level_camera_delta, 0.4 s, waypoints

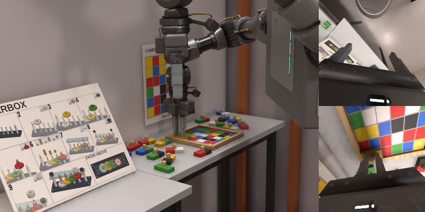R 58 505 1692, 0 100 0, 77 0 -64, 20. L 33 209 1056, 0 100 0, 0 0 -100, 110. Base. Camera 539, -1 23 97, 100 3 0

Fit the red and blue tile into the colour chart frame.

R517474509500494500508 L500500500 B500500500
